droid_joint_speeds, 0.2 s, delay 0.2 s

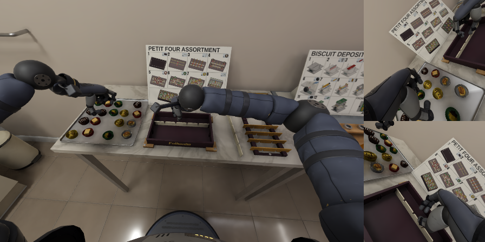R joints 82 20 -83 108 46 -82 67, 525 36 74, 8 -1 -100, 94 35 7, 14, tips 15 32 124, 24 61 126, 6 62 125, -10 40 66, -21 39 60. L joints 62 75 -50 112 84 -68 7, 511 331 122, 0 0 -100, -89 45 0, 29, tips 16 -16 107, 16 -77 108, 6 -44 74, -10 -40 66, -21 -39 60. Torso joints 624. Base. Head 2 48. Camera 129 3 484, 67 3 -74, 4 -100 0

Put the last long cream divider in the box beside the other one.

[-0.04, 0.61, 0.10, 0.09, 0.66, 0.60, -1.17, 0.85, 0.000, 0.000, 0.000, 0.000, 0.000, 0.000, 0.000, 0.000, 0.000, 0.000, 0.000, 0.000, 0.000, 0.000, 0.000, 0.00, 0.00, 0.00, 0.00, 0.00, 0.00, 0.00, 0.70, 0.000, 0.000, 0.000, 0.000, 0.000, 0.000, 0.000, 0.000, 0.000, 0.000, 0.000, 0.000, 0.000, 0.000, 0.000, 0.000, 0.000, 0.000, 0.00, 0.00, 0.00]
